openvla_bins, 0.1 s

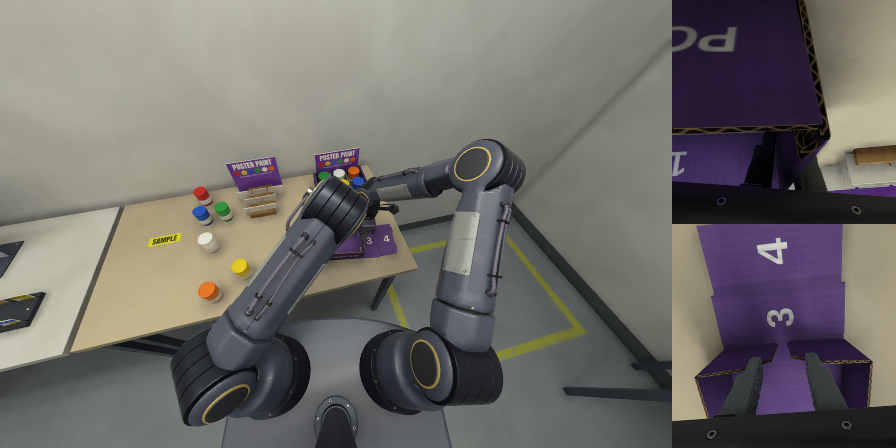R 103 31 849, -1 57 82, 6 82 -57, 39. L -122 40 888, -13 -12 98, -99 -2 -13, 15. Base. Head -1 55. Camera 786, 0 -57 -82

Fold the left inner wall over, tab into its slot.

128 128 128 128 128 128 102 128 127 128 128 129 127 16 128 128 128 128 128
